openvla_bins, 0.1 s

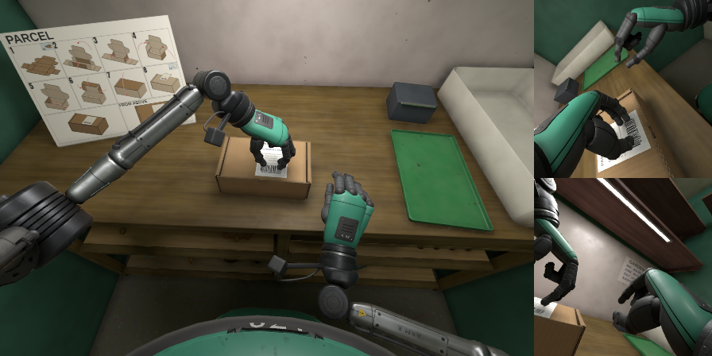R 138 9 494, 10 -53 84, 24 -81 -54, 5, tips 15 32 124, 16 61 126, 7 44 75, -10 40 66, -22 39 60. L 12 -37 562, 4 57 82, -100 -3 6, 24, tips 15 -27 124, 23 -66 125, 6 -67 126, -10 -40 66, -21 -39 60. Base. Head 3 50. Camera 540, 0 -58 -82

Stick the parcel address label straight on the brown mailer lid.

128 128 128 128 128 128 13 128 128 128 128 128 128 128 128 128 128 128 128 128 128 128 128 131 131 128 128 128 64 128 128 128 128 128 128 128 128 128 128 128 128 128 128 128 128 128 128 128 128
